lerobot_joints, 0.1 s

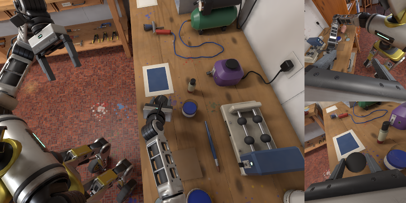R joints 91 66 -100 121 -131 36 47, 514 -181 88, 71 40 -58, 49 -87 0, 60. L joints 88 35 -45 98 -42 92 -63, 326 52 345, -40 -73 -55, -66 65 -38, 110. Torso joints 378. Camera 292 -383 717, 28 33 -90, 62 -78 -9
{"right_j1.pos": 90.6, "right_j2.pos": 66.3, "right_j3.pos": -99.5, "right_j4.pos": 121.2, "right_j5.pos": -131.2, "right_j6.pos": 36.5, "right_j7.pos": 46.8, "right_grip.pos": 55, "left_j1.pos": 88.3, "left_j2.pos": 34.9, "left_j3.pos": -44.9, "left_j4.pos": 97.6, "left_j5.pos": -41.6, "left_j6.pos": 91.8, "left_j7.pos": -63.0, "left_grip.pos": 100, "t1.pos": 378.1}

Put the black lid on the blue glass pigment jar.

{"right_j1.pos": 96.8, "right_j2.pos": 68.6, "right_j3.pos": -98.8, "right_j4.pos": 122.1, "right_j5.pos": -121.2, "right_j6.pos": 39.1, "right_j7.pos": 40.6, "right_grip.pos": 46, "left_j1.pos": 88.7, "left_j2.pos": 34.9, "left_j3.pos": -45.1, "left_j4.pos": 97.3, "left_j5.pos": -41.4, "left_j6.pos": 91.8, "left_j7.pos": -63.0, "left_grip.pos": 100, "t1.pos": 376.7}
